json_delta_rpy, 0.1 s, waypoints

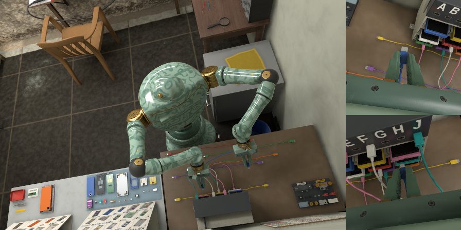R 545 -118 185, 59 -23 -77, -36 -93 0, 11. L 574 148 215, 62 -19 -76, -31 -95 -1, 14. Base. Camera 727 -106 1577, -41 3 -91, 48 86 -18

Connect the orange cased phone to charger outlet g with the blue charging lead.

{"right": {"position": {"x": 4.1, "y": -1.6, "z": -39.8}, "rotation": {"roll": 0.0, "pitch": 0.0, "yaw": 0.5}, "grip": 0.00}, "left": {"position": {"x": 1.6, "y": -9.1, "z": 4.5}, "rotation": {"roll": -0.3, "pitch": -0.1, "yaw": -2.9}, "grip": 0.00}, "base": {"forward": 0.2, "left": 0.0, "turn_left": 0.0}}
